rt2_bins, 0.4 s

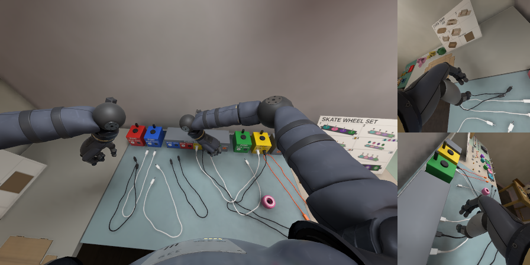R 486 -116 93, 3 -2 -100, -42 -91 0, 26, tips 15 26 125, 24 67 125, 6 67 125, -10 40 66, -21 39 59. L 420 300 244, 5 1 -100, 17 -99 0, 24, tips 15 -27 124, 23 -66 125, 6 -67 125, -10 -40 66, -21 -39 60. Base. Head -7 50. Camera 126 -9 680, 64 -8 -77, -12 -99 0

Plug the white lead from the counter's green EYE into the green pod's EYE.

0 104 133 139 128 128 128 189 128 128 128 128 128 128 128 128 128 128 128 128 128 128 128 128 128 128 128 128 128 190 128 128 128 128 128 128 128 128 128 128 128 128 128 128 128 128 128 128 128 128
